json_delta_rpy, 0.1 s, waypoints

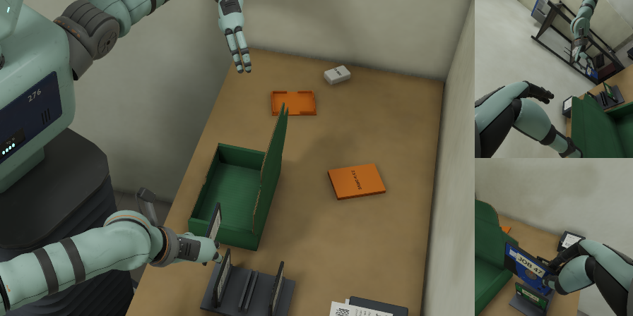R 522 20 206, -23 50 -83, 93 37 -3, 0, tips 13 31 104, 18 45 105, 1 44 104. L 375 320 363, 32 -11 -94, -70 65 -31, 81, tips 13 10 103, 18 -89 104, 3 -90 105. Base. Camera 958 -496 1211, -38 54 -75, 81 58 0

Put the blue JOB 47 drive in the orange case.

{"right": {"position": {"x": -30.1, "y": 17.9, "z": 18.5}, "rotation": {"roll": 7.4, "pitch": 12.1, "yaw": 0.3}, "thumb": {"thumb_x": 5.3, "thumb_y": 34.2, "thumb_z": -19.9}, "index": {"index_x": -2.5, "index_y": -20.6, "index_z": -12.0}, "middle": {"middle_x": 3.5, "middle_y": -11.0, "middle_z": -6.2}}, "left": {"position": {"x": 0.1, "y": 0.8, "z": -0.2}}}
